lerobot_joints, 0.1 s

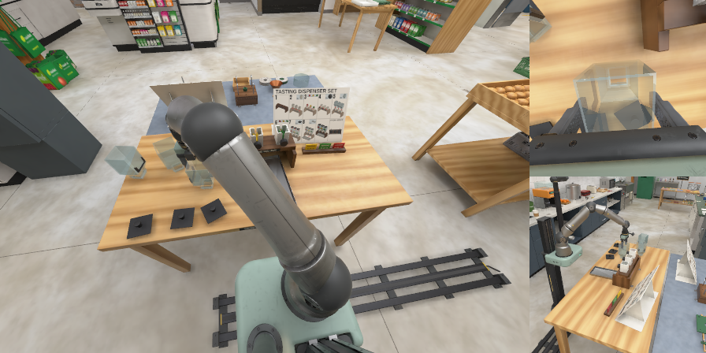R joints -43 42 -14 81 11 59 31, 539 337 166, 0 0 -100, -8 -100 0, 90. Torso joints 587. Base. Camera 7 139 741, 59 -10 -80, -16 -99 0
{"j1.pos": -43.2, "j2.pos": 41.7, "j3.pos": -14.3, "j4.pos": 81.4, "j5.pos": 11.2, "j6.pos": 58.5, "j7.pos": 31.0, "grip.pos": 82, "t1.pos": 587.5, "forward.pos": 0.0, "left.pos": 0.0, "turn_left.pos": 0.0}

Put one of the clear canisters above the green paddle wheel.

{"j1.pos": -41.7, "j2.pos": 36.5, "j3.pos": -13.2, "j4.pos": 84.1, "j5.pos": 9.0, "j6.pos": 60.6, "j7.pos": 24.0, "grip.pos": 72, "t1.pos": 587.7, "forward.pos": 0.0, "left.pos": 0.2, "turn_left.pos": 0.0}
